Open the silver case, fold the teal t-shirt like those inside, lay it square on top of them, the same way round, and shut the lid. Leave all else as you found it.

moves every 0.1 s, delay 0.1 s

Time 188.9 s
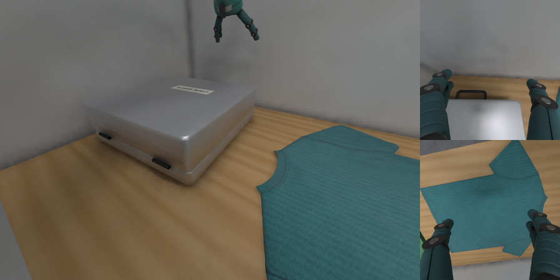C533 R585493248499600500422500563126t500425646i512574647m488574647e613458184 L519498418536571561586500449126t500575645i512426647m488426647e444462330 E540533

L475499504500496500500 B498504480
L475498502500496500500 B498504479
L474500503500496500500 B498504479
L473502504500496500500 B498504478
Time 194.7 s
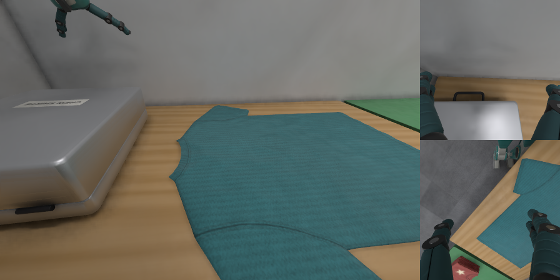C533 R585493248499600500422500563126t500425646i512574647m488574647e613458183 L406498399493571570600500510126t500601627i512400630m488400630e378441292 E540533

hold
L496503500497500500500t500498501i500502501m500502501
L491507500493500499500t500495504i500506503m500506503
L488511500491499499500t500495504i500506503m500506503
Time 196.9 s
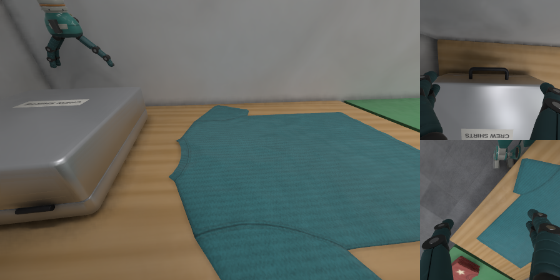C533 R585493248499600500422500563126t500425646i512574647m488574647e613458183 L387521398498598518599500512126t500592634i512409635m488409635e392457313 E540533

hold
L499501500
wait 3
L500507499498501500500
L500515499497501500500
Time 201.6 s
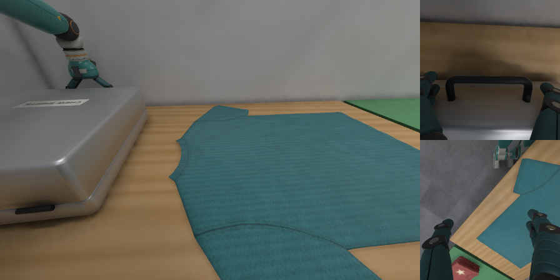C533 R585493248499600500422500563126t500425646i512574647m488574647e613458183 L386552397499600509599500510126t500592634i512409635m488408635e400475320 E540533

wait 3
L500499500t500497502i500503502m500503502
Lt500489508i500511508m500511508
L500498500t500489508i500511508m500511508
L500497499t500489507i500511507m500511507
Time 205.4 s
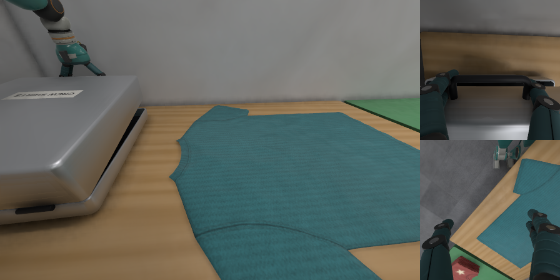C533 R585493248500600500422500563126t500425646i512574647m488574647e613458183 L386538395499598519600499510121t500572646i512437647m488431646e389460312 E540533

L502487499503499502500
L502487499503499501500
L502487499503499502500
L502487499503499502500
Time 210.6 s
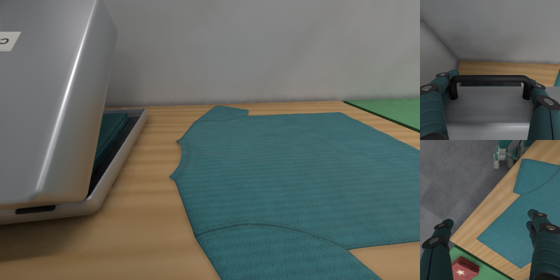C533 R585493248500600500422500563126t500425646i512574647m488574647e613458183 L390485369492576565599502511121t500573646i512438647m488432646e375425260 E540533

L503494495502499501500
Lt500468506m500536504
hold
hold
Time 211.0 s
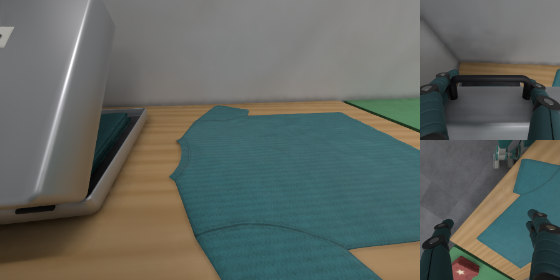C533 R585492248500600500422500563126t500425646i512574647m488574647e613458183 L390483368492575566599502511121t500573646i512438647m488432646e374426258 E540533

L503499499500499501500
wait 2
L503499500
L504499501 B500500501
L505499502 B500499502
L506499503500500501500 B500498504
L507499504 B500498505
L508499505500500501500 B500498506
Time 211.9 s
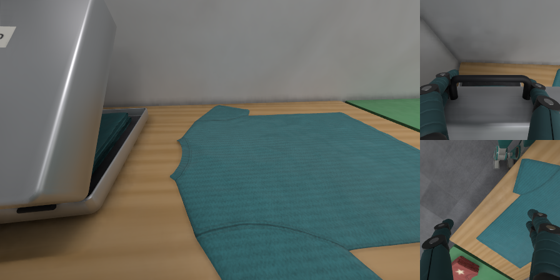C533 R585493248500600500422500563126t500425646i512574647m488574647e613458183 L391483369492575566600502510121t500573646i512438647m488432646e374426260 E540533

L509499506 B500498507
L510499507500501501500 B501497508
L511499508 B501497509
L512499509500501501500 B500496510
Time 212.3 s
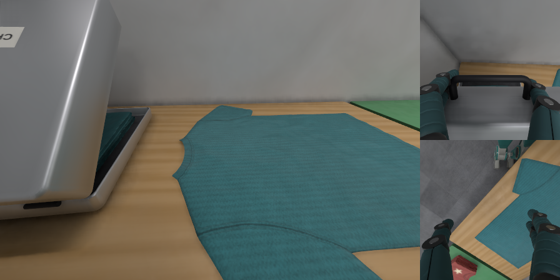C533 R585492248500600500422500563126t500425646i512574647m488574647e613458183 L393483372494575566600502507121t500573645i512438647m488432646e375427263 E540533

L514499510501502501500 B500496512
L515499510501502501500 B500496513
L515499511500502501500 B501495514
L516499512500502501500 B501495514
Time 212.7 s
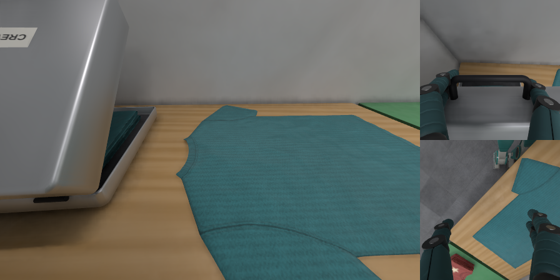C533 R585492248500600500422500563126t500425646i512574647m488574647e613458183 L398483376496575567600502504121t500573645i512438647m488432646e375428268 E540533

L517499512500502501500t500469507i500526503m500536504 B501495515
L519499513501503501500 B500494517
L520499513501503501500 B500494518
L521499513500503501500 B501493518
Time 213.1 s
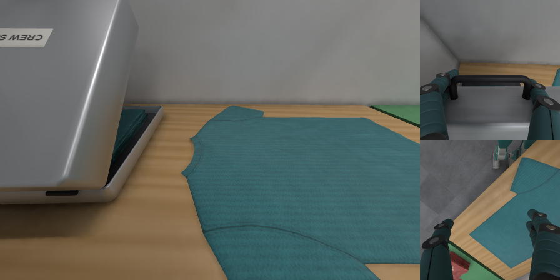C533 R585492248500600500422500563126t500425646i512574647m488574647e614458183 L404483381499575567600502499122t500574645i512438647m488432646e376430273 E540533

L521499514500503501500 B501493519
L523500514500503501500 B501493520
L524499514500503501500 B501493521
L524499514500503501500 B501493521
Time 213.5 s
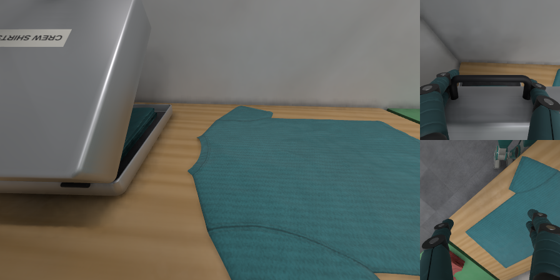C533 R585492248500600500422500563126t500425646i512574647m488574647e613458183 L413483388503575566600502493122t500574645i512438647m488432646e378433282 E540533

L525499514501503501500 B501492521
L526499514501504501500 B501492522
L527499514501504501500 B500492523
L528499514500504501500 B500492524
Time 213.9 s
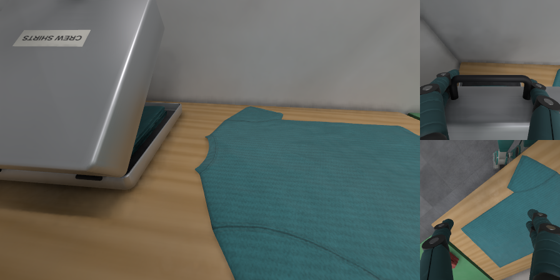C533 R585492248500600500422500563126t500425646i512574647m488574647e614458184 L421483393507575566599502487122t500574645i512438647m488432646e379437290 E540533

L528499514500504501500 B501492524
L528500513500504501500 B501491524
L529500513501504501500 B501491525
L530500513501504501500 B501491525
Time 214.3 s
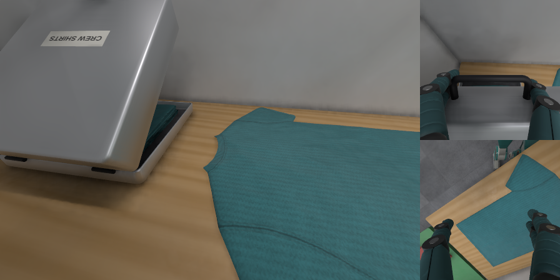C533 R585492248500600500422500563126t500425646i512574647m488574647e614458184 L432483400512575565598502479122t500574645i512438647m488433646e383443299 E540533

L530500512500504501500 B501491525
L530500511500504501500 B501491525
L530500511501504501500 B501492526
L530500510501504501500 B501492525
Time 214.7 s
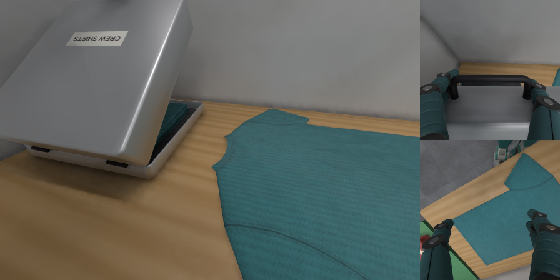C533 R585493248500600500422500563126t500425646i512574647m488574647e614458184 L443483405517575564596502472122t500574645i512438647m488433646e389450308 E540533

L530500510500504501500 B501491525
L530500509500504501500e521508517 B501491525
L530500508501504501500e521507516 B501491525
L530501508501504501500 B501491525
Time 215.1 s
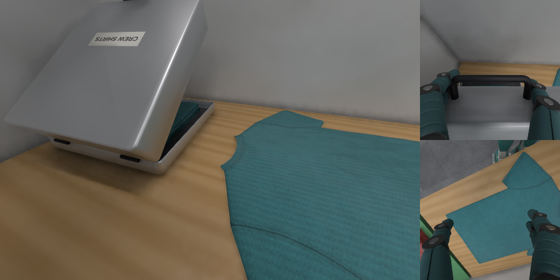C533 R585493248500600500422500563126t500425646i512574647m488574647e613458184 L455483410522575563594502465122t500575645i512439648m488433646e397455315 E540533

L530502507500504501500t500468507i500524502 B501491525
L530501506500503501500 B501492525
L529501505500503501500 B501492524
L528501505500503501500 B501492523
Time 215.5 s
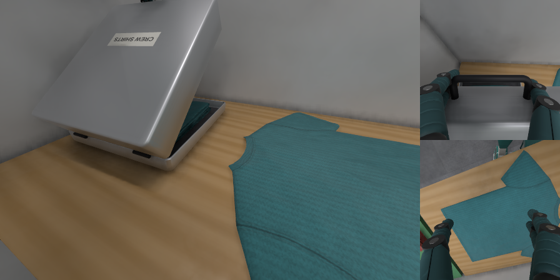C533 R585493248499600500422500563126t500425646i512574647m488574647e613458184 L468483414526575561591502458122t500575645i512439648m488433646e407458321 E540533

L527501505501503501500 B501492523
L527501504501503500500 B501492523
L526501503500503501500 B501492522
L525502503500503501500 B501492521
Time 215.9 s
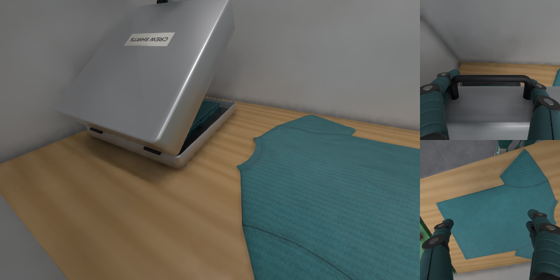C533 R585493248500600500422500563126t500425646i512574647m488574647e613458184 L479482416531574559588502452122t500575645i512439648m488433646e416460325 E540533

L525502502500502501500 B500493520
L524502501500502501500 B500493520
L523502501500503501500 B501493519
L522502500500502501500 B501494518
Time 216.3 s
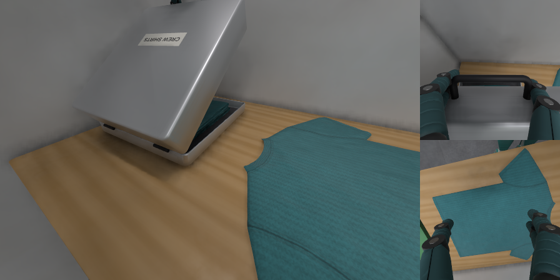C533 R585493248500600500422500563126t500425646i512574647m488574647e613458183 L489482418534574557584502446122t500575645i512439648m488433646e425461328 E540533

L521502500501502501500 B501494517
L520502500501502500500 B500494517
L519502499500501501500 B500495516
L517502499500501501500 B501495515
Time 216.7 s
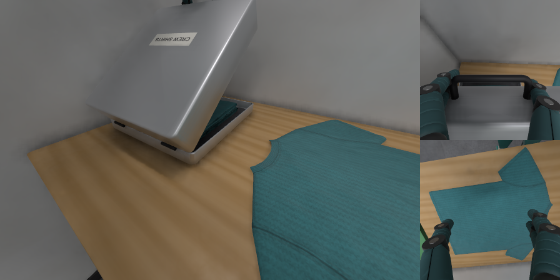C533 R585493248499600500422500563126t500425646i512574647m488574647e613458183 L499482419538574556581502442122t500575645i512439648m488433646e433461330 E540533

L515503499500501501500 B501495513
L515503499500501501500 B500495512
L513503498500501501500 B500496512
L512502498 B500497511
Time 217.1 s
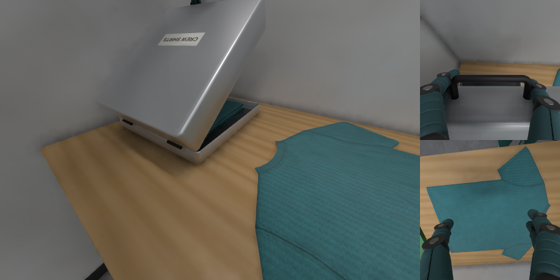C533 R585493248499600500422500563126t500425646i512574647m488574647e613458183 L505482420540574554579502438122t500575645i512439648m488433646e439460330 E540533

L510503498500500501500 B500497509
L509504499 B500497508
L507504498500500501500 B501497507
L506504498 B501498506
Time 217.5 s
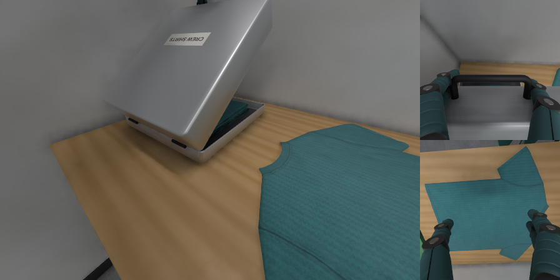C533 R585493248499600500422500563126t500425646i512574647m488574647e613458183 L510482420541574553577502436122t500575645i512439648m488433646e444460330 E540533

L505503498 B500499505
L503503498 B500499503
B500499502
L500503498
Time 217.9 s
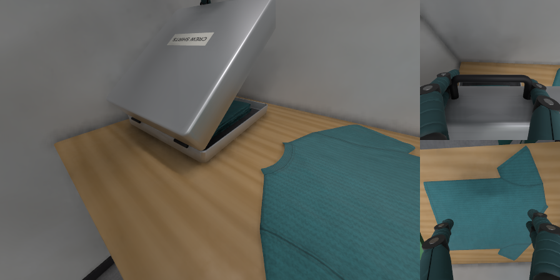C533 R585493248499600500422500563126t500425646i512574647m488574647e613458183 L511482420542574553577502436122t500575645i512439648m488433646e446460330 E540533

hold
hold
L497494497501500499500
L495488494502500498500
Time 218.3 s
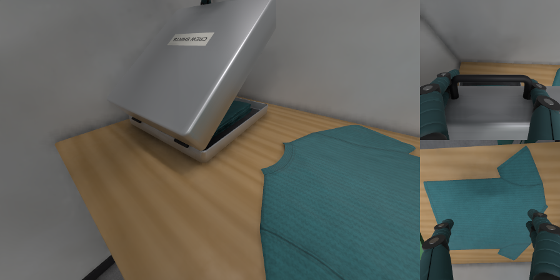C533 R585493248499600500422500563126t500425646i512574647m488574647e613458183 L512482419542574552577502436122t500575645i512439648m488433646e445460330 E540533

L493485492504499498500
L493485492504499498500
L493485492504499497500
L493485492504500497500
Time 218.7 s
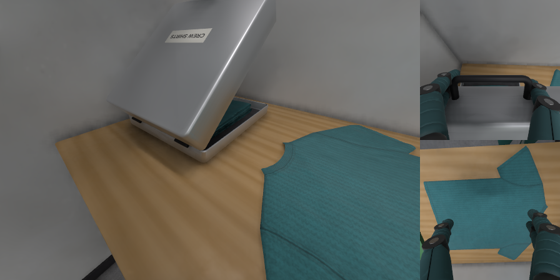C533 R585492248500600500422500563126t500425646i512574647m488574647e613458183 L509477416544571555577503436121t500575645i512440648m488434646e435460330 E540533

L492484491504500497500
L491482490504499497500
L490481489505499497500
L490482489505500496500
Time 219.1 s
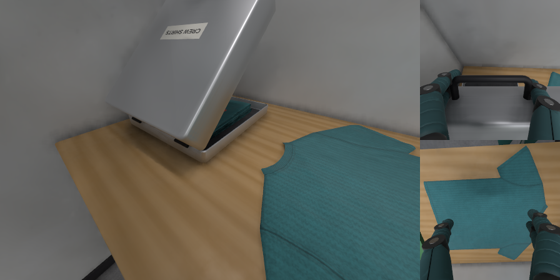C533 R585492248500600500422500563126t500425646i512574647m488574647e613458183 L504470411547565560577503436121t500576645i512440648m488434646e425459328 E540533

L490482489505500496500
L490482488505499497500
L490482488504499497500i500521502m500532503
L490483488504500497500
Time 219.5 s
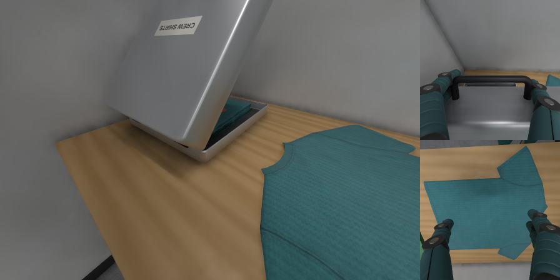C533 R585492248500600500422500563126t500425646i512574647m488574647e613458183 L500465405550559563577503436121t500576645i512441648m488434646e415458325 E540533

L491484489505500497500
L491484489505499497500
L492485490504499497500
L492486491504500497500
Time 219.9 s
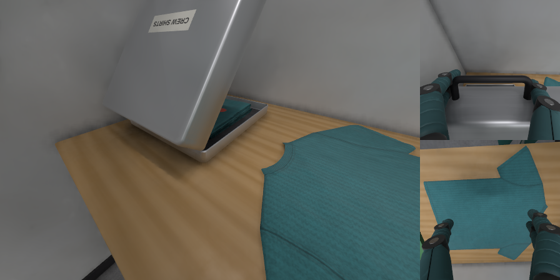C533 R585492248500600500422500563126t500425646i512574647m488574647e613458183 L496461400553553566577503436121t500576645i512441648m488434646e407456322 E540533

L494487492504500498500
L495488493503499498500
L497491496
hold
